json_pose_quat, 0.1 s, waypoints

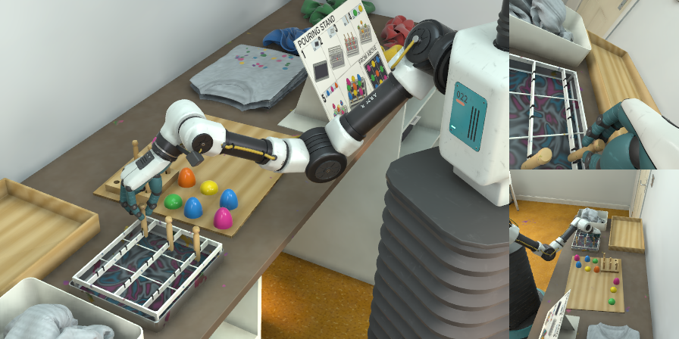R 605 -349 98, 4 -2 -100, 100 -1 4, 3, tips 14 36 124, 24 54 125, 6 55 125, -10 43 56, -22 42 51. Base. Camera 921 855 1025, -36 -75 -56, -90 43 0
{"arm": {"position": [0.605, -0.349, 0.098], "rotation": [0.022, 0.711, 0.703, 0.006], "gripper": 0.003, "thumb": [0.014, 0.036, 0.124], "index": [0.024, 0.054, 0.125], "middle": [0.006, 0.055, 0.125], "ring": [-0.010, 0.043, 0.056], "little": [-0.022, 0.042, 0.051]}, "base": [0.000, 0.000, 0.000]}

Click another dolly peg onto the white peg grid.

{"arm": {"position": [0.604, -0.348, 0.082], "rotation": [0.020, 0.711, 0.703, 0.005], "gripper": 0.000, "thumb": [0.014, 0.053, 0.118], "index": [0.023, 0.049, 0.123], "middle": [0.006, 0.044, 0.120], "ring": [-0.011, 0.043, 0.056], "little": [-0.021, 0.041, 0.051]}, "base": [0.000, 0.000, 0.001]}
